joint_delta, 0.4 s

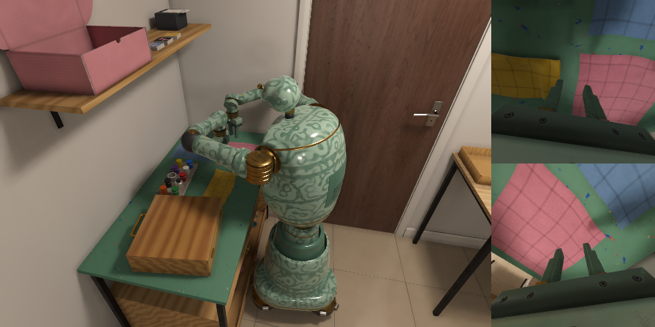R joints 109 35 -104 88 -114 97 -57, 563 -193 879, -1 -1 -100, 98 -17 -1, 36. L joints 106 9 -101 87 125 -96 120, 501 -9 874, -2 -1 -100, 25 -97 1, 37. Torso joints 235. Base. Camera -358 926 1750, 48 -64 -60, -81 -59 -2

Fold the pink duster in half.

R478489514452488501636500 L490477498455493505499500 B500500500
